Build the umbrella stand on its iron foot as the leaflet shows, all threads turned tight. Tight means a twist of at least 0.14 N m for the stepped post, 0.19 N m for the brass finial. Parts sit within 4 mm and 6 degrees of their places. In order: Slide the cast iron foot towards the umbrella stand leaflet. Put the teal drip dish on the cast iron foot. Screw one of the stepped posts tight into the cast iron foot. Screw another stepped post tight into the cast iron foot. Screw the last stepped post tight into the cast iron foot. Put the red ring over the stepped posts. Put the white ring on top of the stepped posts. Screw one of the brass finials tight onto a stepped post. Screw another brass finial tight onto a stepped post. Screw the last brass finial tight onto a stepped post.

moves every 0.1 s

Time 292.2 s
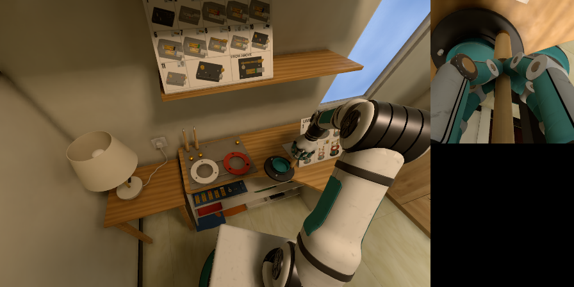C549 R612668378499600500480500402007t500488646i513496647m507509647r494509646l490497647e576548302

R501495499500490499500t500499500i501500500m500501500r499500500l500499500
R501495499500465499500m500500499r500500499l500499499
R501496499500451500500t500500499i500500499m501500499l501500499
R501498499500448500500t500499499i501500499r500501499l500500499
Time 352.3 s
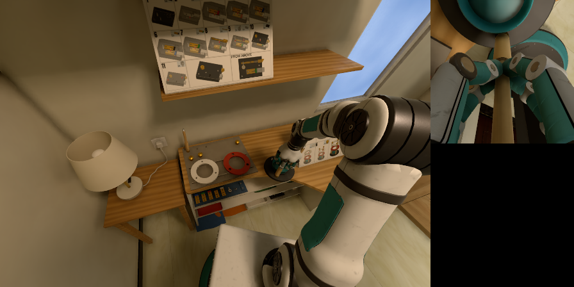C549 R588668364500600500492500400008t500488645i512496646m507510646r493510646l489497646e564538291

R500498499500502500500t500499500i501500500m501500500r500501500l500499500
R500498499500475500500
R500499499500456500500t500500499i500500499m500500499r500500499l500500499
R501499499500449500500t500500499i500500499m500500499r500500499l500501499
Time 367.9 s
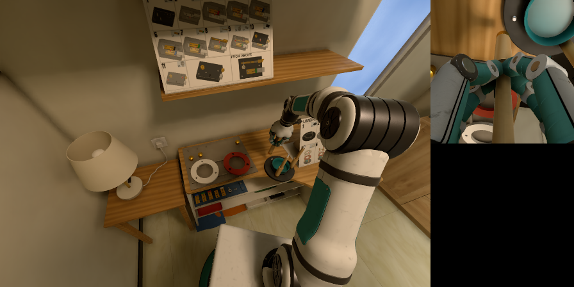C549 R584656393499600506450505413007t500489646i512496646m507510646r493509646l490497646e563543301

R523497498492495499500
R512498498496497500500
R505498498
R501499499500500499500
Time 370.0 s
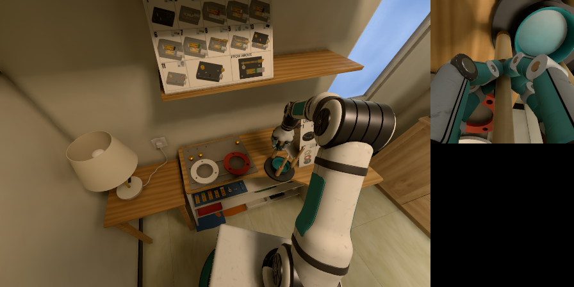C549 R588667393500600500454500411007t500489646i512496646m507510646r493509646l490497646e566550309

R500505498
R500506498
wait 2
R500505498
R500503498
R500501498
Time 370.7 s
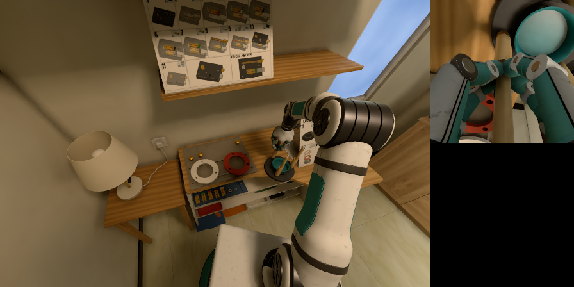C549 R588667393500600500454500411007t500489646i512496646m507510646r493509646l490497646e566550309

R500499498
R500497498
R501496498
hold
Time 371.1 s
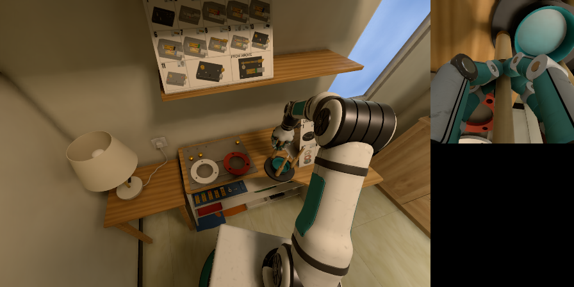C549 R588666393500600500454500411007t500489646i512496646m507510646r493509646l490497646e566550308

hold
hold
R500498499
hold
R500500499
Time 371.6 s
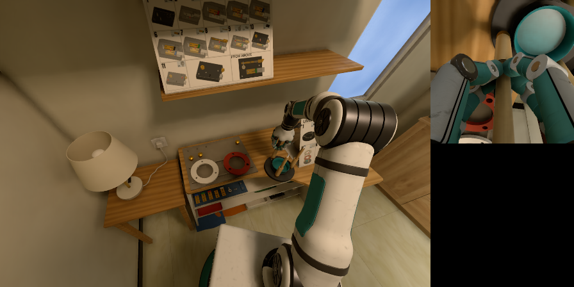C549 R588666393500600500454500411007t500489646i512496646m507510646r493509646l490497646e566550308

R500502499i463514465r525469462l537511466
R500503499
R500504499
R500504499
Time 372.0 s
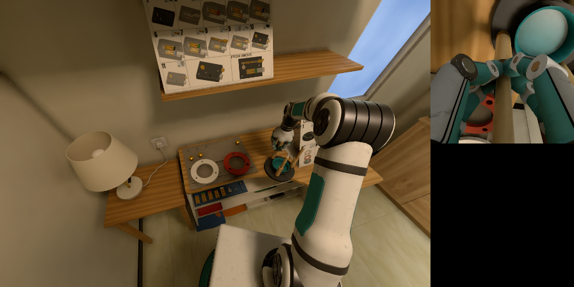C549 R588668393500600500454500411007t500489646i512496646m507510646r494509646l490497646e566550309

R500503499
hold
hold
R500499499500522500500
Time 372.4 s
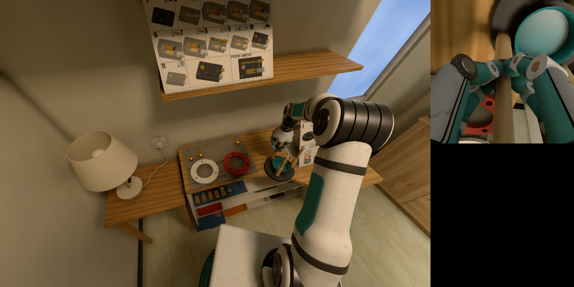C549 R588668393500600500450500413007t500489646i512496646m507510646r494509646l490497646e566551309

R500499499500544500500
R500499499500552500500
R500499499500553500500
R500499499500553500500
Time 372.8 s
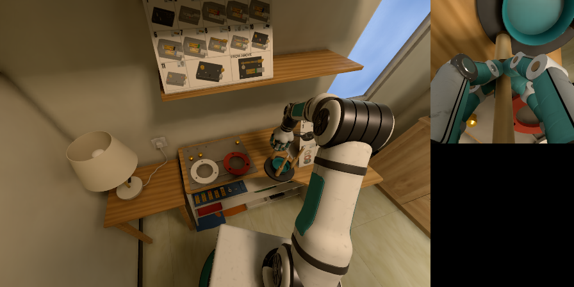C549 R588668393500600500404500473007t500489646i512496646m508510646r494509646l490497646e566551309

R500499499500553500500
R499499499500553500500
R499499499500553500500
R499499499500553500500
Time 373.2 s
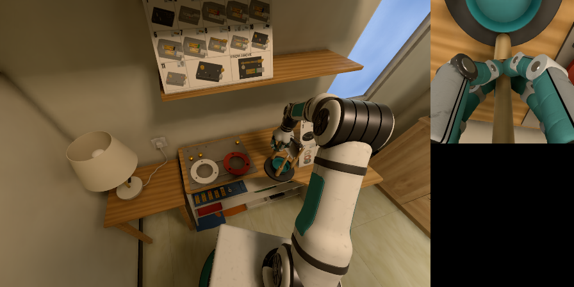C549 R588668393500600500413500550007t500489646i512496646m507510646r494509646l490497646e566551309

R499499499500553501500
R499499499500553501500
R499499499500553500500
R499499499500553500500
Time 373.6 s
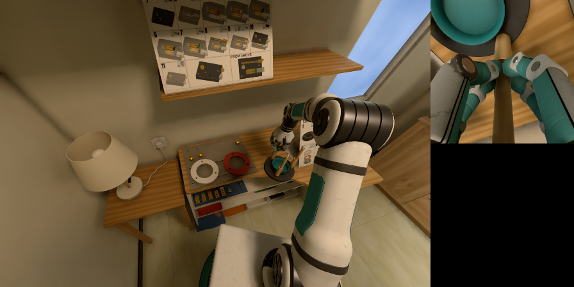C549 R588668393501600500475500597007t500489646i512496646m507510646r494509646l490497646e566551309

R498499500500552501500
R498499500500552501500
R499499500500553500500
R499499500500553500500
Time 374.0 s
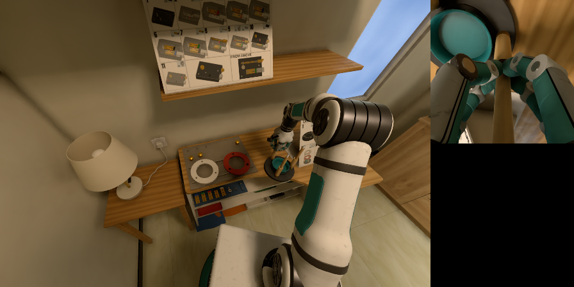C549 R588669393501600499552500586007t500489646i512496646m507510646r494509646l490497646e566551310

R499499500501553500500
R499499500501553500500
R499498501501553501500
R499498501501553501500
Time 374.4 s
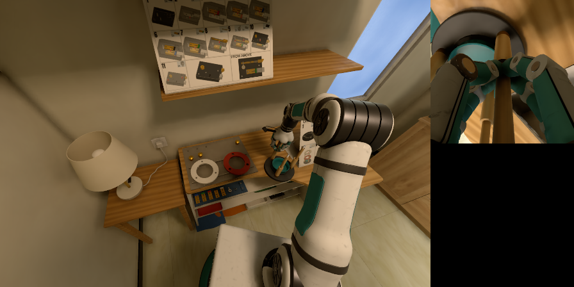C549 R588669393500600500597500523007t500489646i512496646m507510646r494509646l490497646e566551310

R499498501501553500500
R499498501500553500500
R500498501501553500500
R500498501501553500500
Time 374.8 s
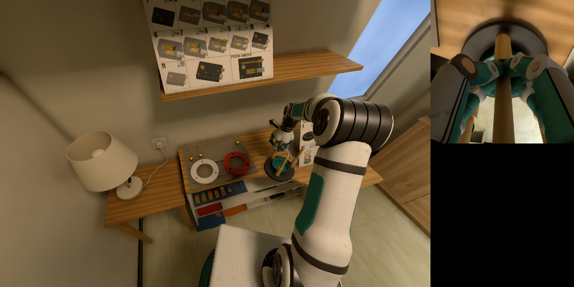C549 R588669393500600500585500447007t500489646i512496646m507510646r494509646l490497646e566551310

R500498501501553500500
R500498500501553500500
R500498500501553500500t501528478i463514466r525469461l536511467
R500498500500552500500t501527479i465514468m479468467r524470463l535510469
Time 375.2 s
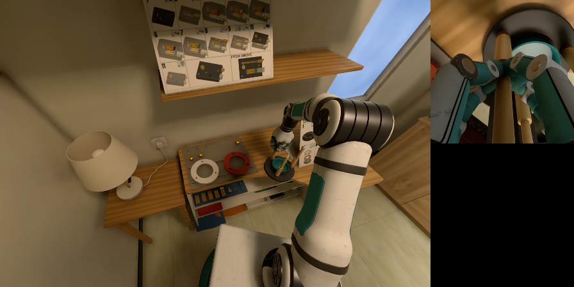C549 R588669393499600500521500402007t500489646i512496646m507510646r494509646l490497646e566551309

R501497500500538500500t500514491i481508487m489482487r513483485l519506487
R501495499500517499500t500499500i499500500m499500500r500499500l501500500
R501494499500490499500i501500500m500501500r499500500l499500500
R501495499501465500500r500500499
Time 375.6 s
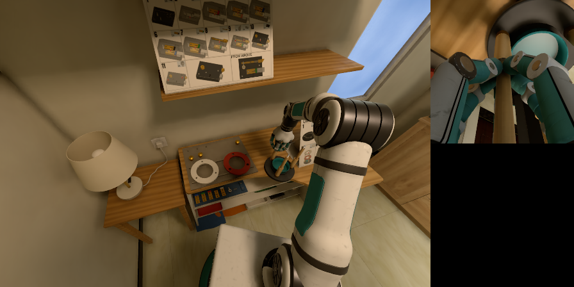C549 R588668393500600500512500401012t500487646i514496647m508512648r492511647l488496647e566551309

R501497499501451500500t500500499i500500499m500499499r501500499l500500499
R501499498500448500500t500499499i501500499m501499499r500500499l500500499
R501499499499448500500t500495499i505498499m504503499r498504499l495499499
R501499499500447500500t500490500i509497500m506507499r495508499l490497499
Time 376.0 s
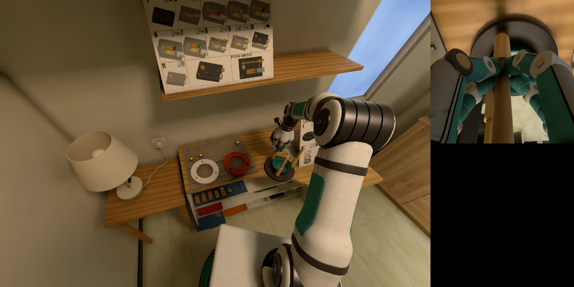C549 R588667393500600500578500438017t500483645i516495646m510513646r491513646l485495646e566550309

R500500499500447500500t500491501i507497501l489497499
R500499498500447500500t500495501m503504500r497505501l494498500
R500499499500447500500t500499501m501502501r499502501l498499501
R501499499500448500500
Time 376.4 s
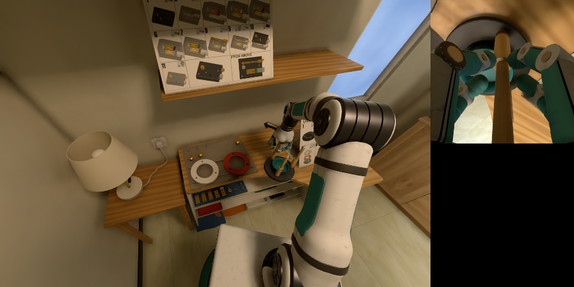C549 R588667393500600500599500513031t500477647i522493647m514519647r487519646l477493646e566550309

R501500499500448500500
R501499499500447500500
R500499499500447500500
R500499499500448500500
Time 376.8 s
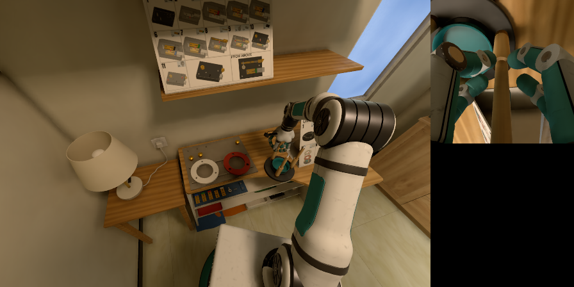C549 R588667393500600500560500580031t500477647i522493647m514519647r487519646l478493647e566550309

R500499498500448500500
R501499498500447500500
R501499499500447500500
R501499500500448500500
